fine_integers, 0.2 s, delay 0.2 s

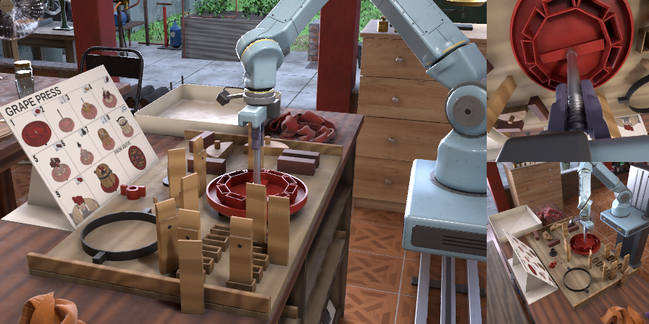R 509 114 172, 0 1 -100, 3 100 1, 15. Base. Camera 167 1302 621, 28 -88 -37, -95 -30 0
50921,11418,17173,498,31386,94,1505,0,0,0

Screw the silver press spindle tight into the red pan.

50384,11633,17062,13690,28286,212,0,1,4,-1
